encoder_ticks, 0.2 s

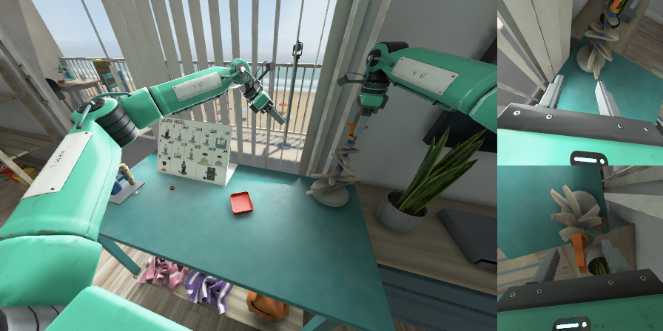R joints 113 15 -105 44 -69 98 -55, 794 -176 345, 0 0 -100, 99 -11 0, 70. L joints 105 35 -89 76 -60 60 -29, 766 95 364, 27 -66 -70, -93 -38 0, 52. Torso joints 554. Base. Head 17 36. Camera 167 26 599, 75 24 -61, 29 -96 -1
3332,2216,851,2554,1263,3167,1419,70,3246,2442,1032,2910,1367,2734,1715,52,554,0,0,2048,2243,2462

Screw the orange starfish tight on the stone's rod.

3334,2216,852,2552,1262,3169,1418,70,3246,2442,1032,2910,1367,2734,1715,52,554,0,0,2048,2242,2462
